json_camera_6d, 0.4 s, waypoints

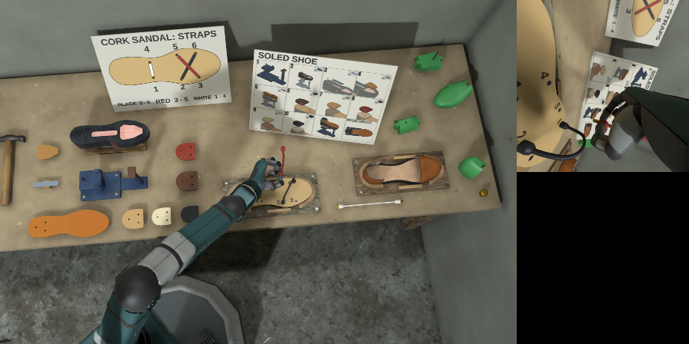R 78 3 1421, 85 2 53, -14 -95 27, 1, tips 19 34 106, 20 56 108, 7 45 62. Base. Camera 1482, 0 -28 -96
{"arm": {"position": [0.078, 0.003, 1.421], "rotation": [-0.513, 0.305, 0.803, -0.142, -0.952, 0.271], "gripper": 0.001, "thumb": [0.019, 0.034, 0.106], "index": [0.020, 0.056, 0.108], "middle": [0.007, 0.045, 0.062]}, "base": [0.000, 0.000, 0.000]}

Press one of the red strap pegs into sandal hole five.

{"arm": {"position": [0.083, 0.014, 1.438], "rotation": [-0.495, 0.315, 0.810, -0.139, -0.949, 0.283], "gripper": 0.001, "thumb": [0.020, 0.043, 0.102], "index": [0.021, 0.047, 0.103], "middle": [0.007, 0.045, 0.062]}, "base": [0.000, 0.000, 0.000]}
